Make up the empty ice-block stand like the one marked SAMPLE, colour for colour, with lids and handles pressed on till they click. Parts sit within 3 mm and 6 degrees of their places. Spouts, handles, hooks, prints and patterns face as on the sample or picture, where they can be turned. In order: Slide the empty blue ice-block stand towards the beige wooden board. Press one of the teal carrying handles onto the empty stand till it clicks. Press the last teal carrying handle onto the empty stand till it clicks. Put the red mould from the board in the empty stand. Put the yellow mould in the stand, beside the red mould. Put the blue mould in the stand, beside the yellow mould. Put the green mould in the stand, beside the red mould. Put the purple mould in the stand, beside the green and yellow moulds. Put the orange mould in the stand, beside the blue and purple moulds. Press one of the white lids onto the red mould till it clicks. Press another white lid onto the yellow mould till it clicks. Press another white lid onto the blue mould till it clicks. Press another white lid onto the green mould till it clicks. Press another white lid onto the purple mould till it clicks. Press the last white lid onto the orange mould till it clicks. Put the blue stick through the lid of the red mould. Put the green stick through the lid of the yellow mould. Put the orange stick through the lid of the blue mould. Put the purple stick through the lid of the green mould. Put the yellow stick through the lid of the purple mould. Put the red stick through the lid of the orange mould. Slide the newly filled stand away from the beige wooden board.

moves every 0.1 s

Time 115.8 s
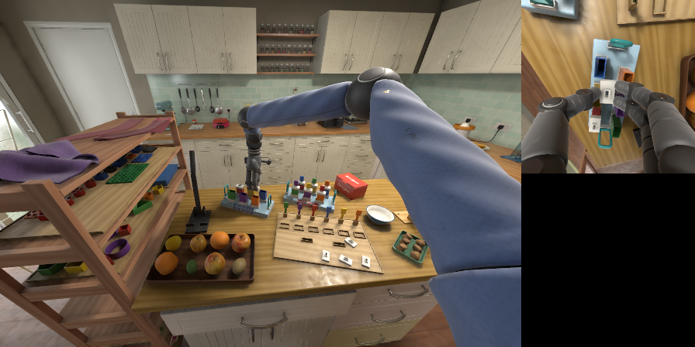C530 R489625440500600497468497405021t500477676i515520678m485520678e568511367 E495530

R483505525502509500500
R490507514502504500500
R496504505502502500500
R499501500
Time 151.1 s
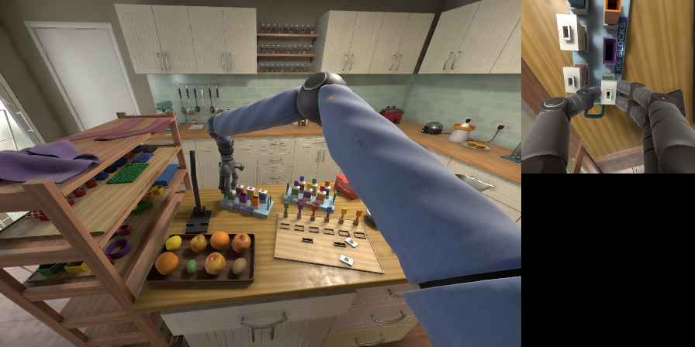C530 R458632438501600500464500407023t500477677i515523678m485523679e536513367 E495530

Rt500504498i500498499m500498499
Rt500512495i500492497m500493497
Rt500523490i500484494m500485494
R499500498t500530485i500477490m500478490
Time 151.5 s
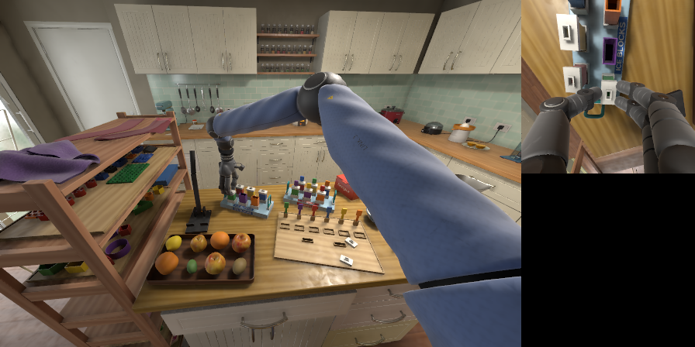C530 R458632438501600500464500407021t500479676i515522678m485522678e536513367 E495530

Rm500477491
R499500499i500476490m500477490
R499501499t500528487i500476491m500477491
R499503499
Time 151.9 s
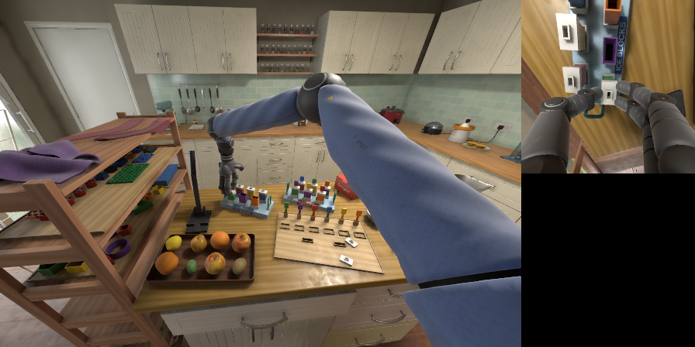C530 R458632438501600500464500407020t500480676i515522678m485522678e536513367 E495530

R499504498
R499506498
R499508499
R499508499
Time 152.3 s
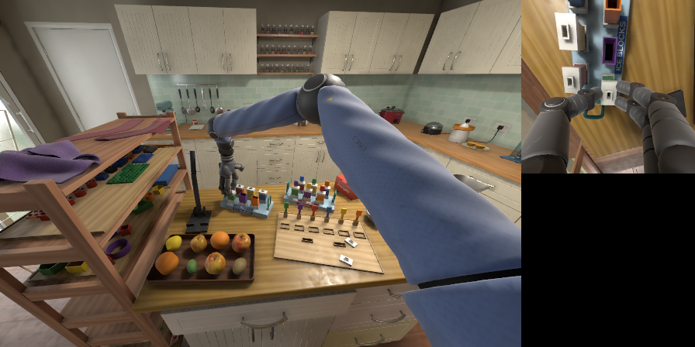C530 R458633439501600500464500407020t500480676i515522678m485522678e536514368 E495530

R499508498
hold
hold
R499508498
R499510498
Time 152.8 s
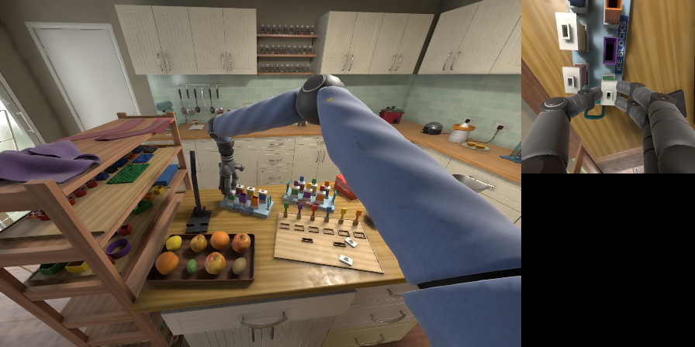C530 R458633439500600500464500407019t500480676i515521677m485522678e536514368 E495530

R499511498
R499512497
R499513497
hold
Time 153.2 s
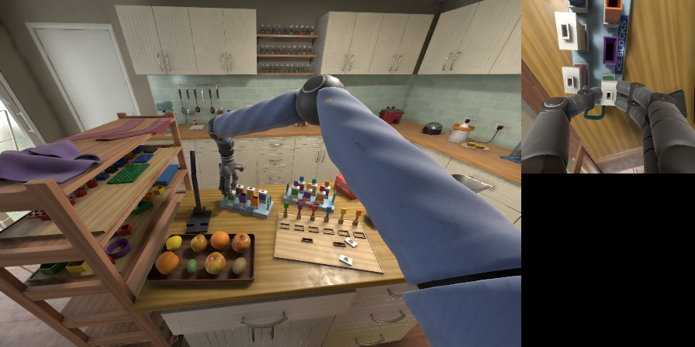C530 R458633439500600500464500407019t500480676i515521677m485521677e536515368 E495530

R499513498500500500500
hold
R499499499
R499499498
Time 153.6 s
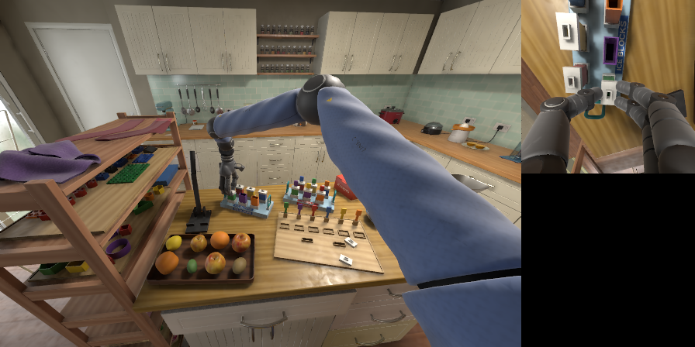C530 R458633439500600500464500407020t500480676i515522678m485522678e536514368 E495530

hold
hold
hold
hold
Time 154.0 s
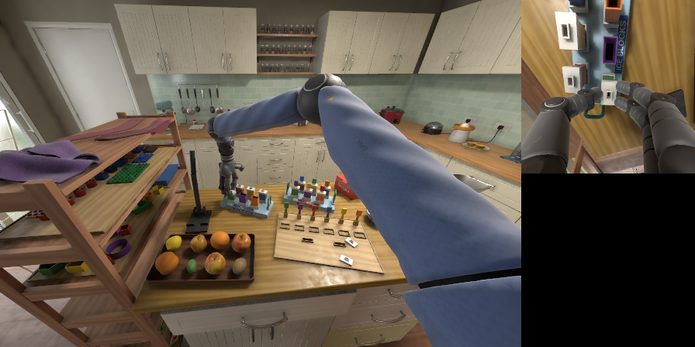C530 R458633438500600500464500407020t500480676i515522678m485522678e537514367 E495530

R499501498t500526488i500479492m500480492
R499500498t500512495i500490497m500491497
Rt500499500i500500501m500500501
Rt500498500i500502500m500502500
Rt500498500i500503500m500503500
Rt500497500i500504500m500504500
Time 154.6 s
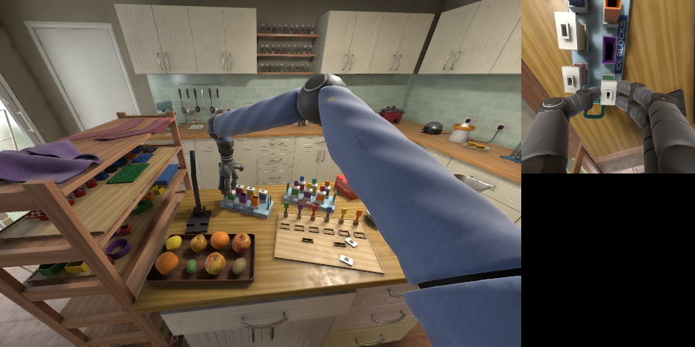C530 R458633438500600500464500407025t500477676i515524678m485524678e537514367 E495530

Rt500492500i500507500m500507500
Ri500505500m500505500
hold
hold
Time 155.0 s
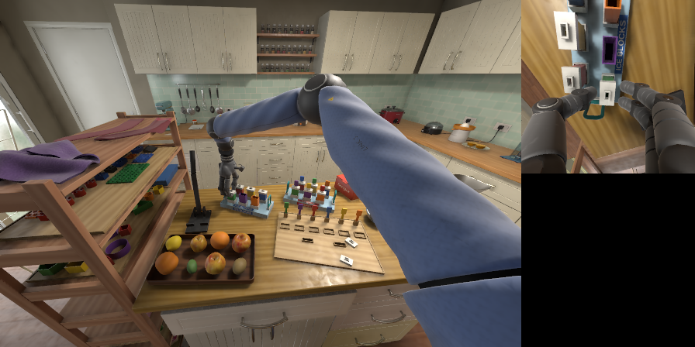C530 R458633438500600500464500407038t500469676i515529678m485530678e537514367 E495530

hold
R499492498t500496500i500505500m500504500
R501486498t500494500i500506500m500506500
R508483493500502500500
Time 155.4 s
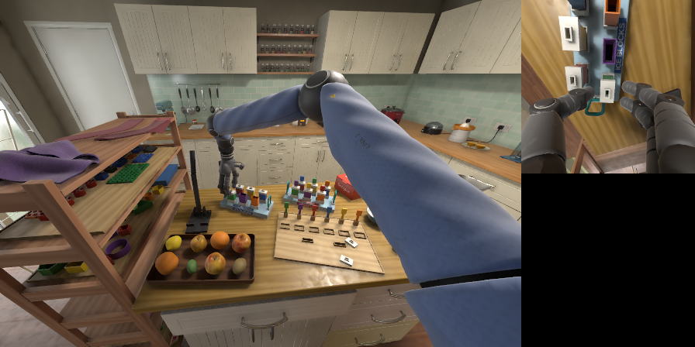C530 R459629438500600500464500407046t500465676i515534678m485533678e538512366 E495530

R518485485500505500500
R531488477500509500500
R542492470500513500500
R549495465499517500500e560494497
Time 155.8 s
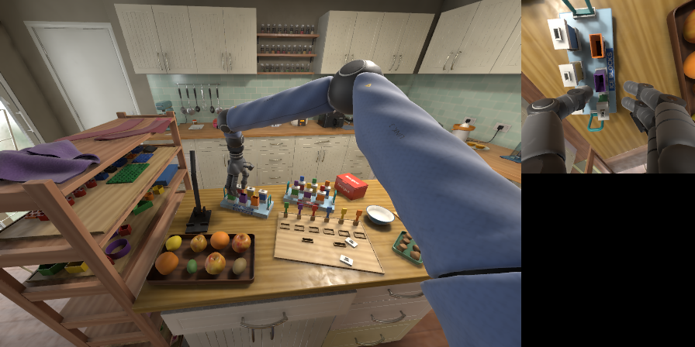C530 R473625428500600501450501413050t500463676i515535678m485535678e555507366 E495530

R552496463499520500500e561496495
R551497462499523499500e562500493
R551497462499525499500e561503491
R551499462499526500500e560506489
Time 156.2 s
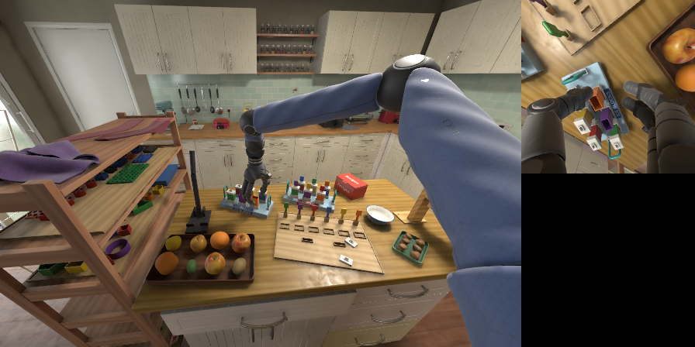C530 R495624413500600501424501435050t500463676i515535678m485536678e583505362 E495530

R552499462499527500500e560506486
R552499462498528500500e559508483
R552499462498528499500e556505480
R552499462499528499500e550493474
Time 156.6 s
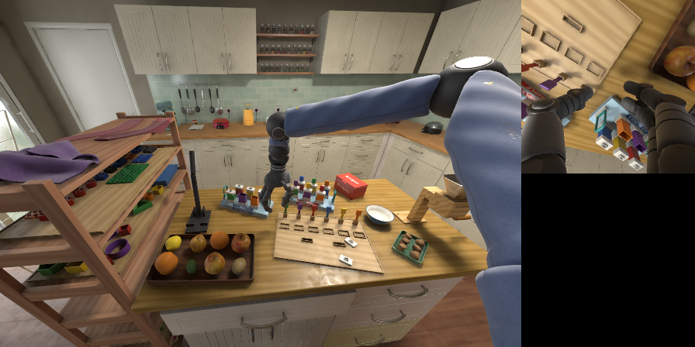C530 R517625397500600500405500470050t500463676i515535678m485536678e608507355 E495530

R551499462499529499500e551491470
R552500462499529500500e553504470
R552501463499527500500e555512469
R552503463499526499500e553514468
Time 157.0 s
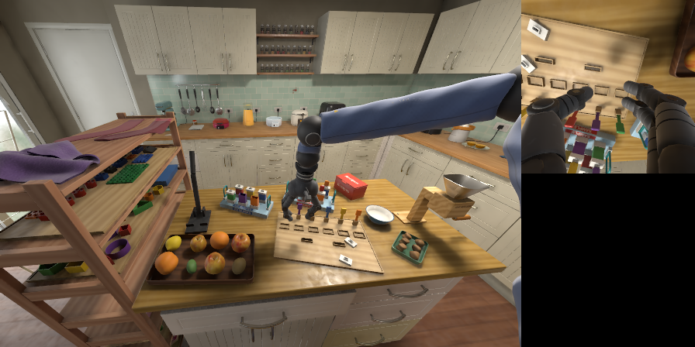C530 R539625382499600501401499511050t500463676i515535678m485536678e631506341 E495530

R552505462499525499500e552516465
R550508463499523499500e551518463
R550510464499521500500e549521460
R549517465499519499500
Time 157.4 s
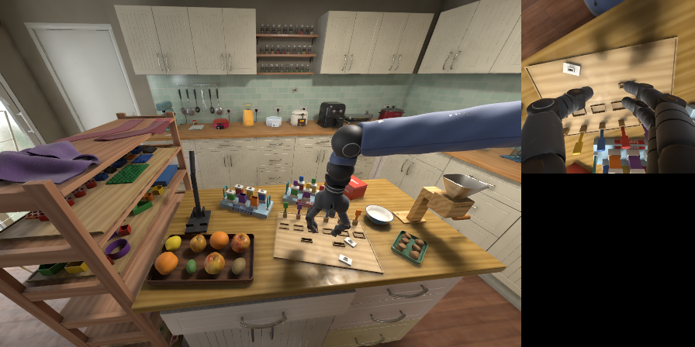C530 R561630367499600500410499543050t500463676i515535678m485536678e653514325 E495530

R546523466499516499500
R536529473499511499500
R524531481499507500500e522525480
R512526489
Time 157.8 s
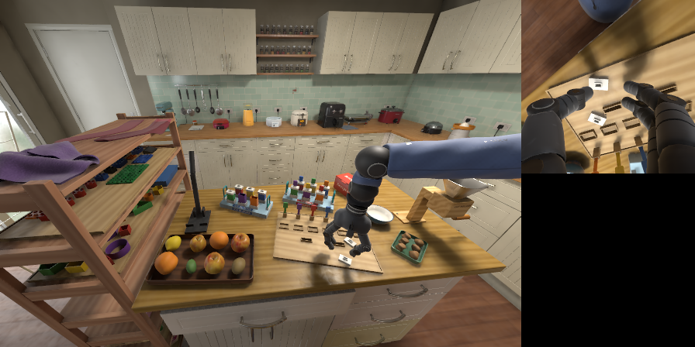C530 R575642357499600499417499556050t500463676i515535678m485536678e667525313 E495530

R504517495500501499500
R500508498
hold
hold
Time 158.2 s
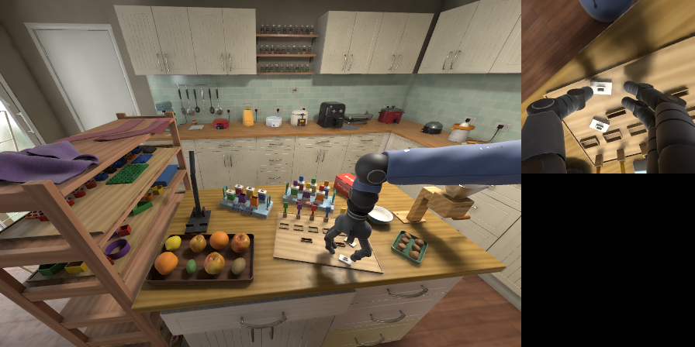C530 R576646357499600499417500556050t500463676i515535678m485536678e668528313 E495530

hold
R499503500501499500500
R499507500
R499508500
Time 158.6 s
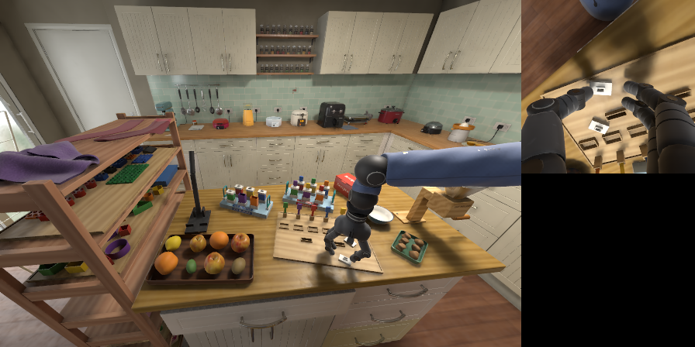C530 R576648357499600500417500555050t500463676i515535678m485536678e668529313 E495530

R498506500
R496503502
R493500506
R491498510
